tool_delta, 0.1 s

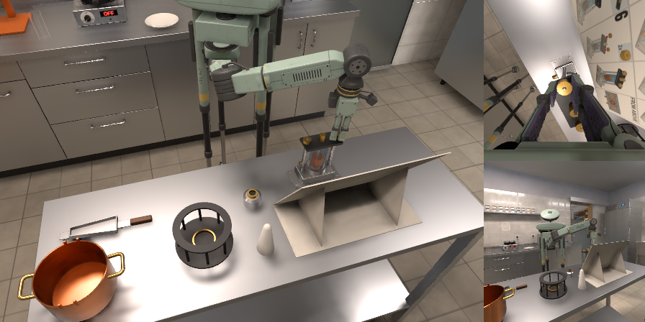R 298 698 804, 0 100 0, -10 0 -100, 24. Base. Camera 886, 0 72 70, 100 0 0

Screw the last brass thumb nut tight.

R499500500500500551489 B500500500
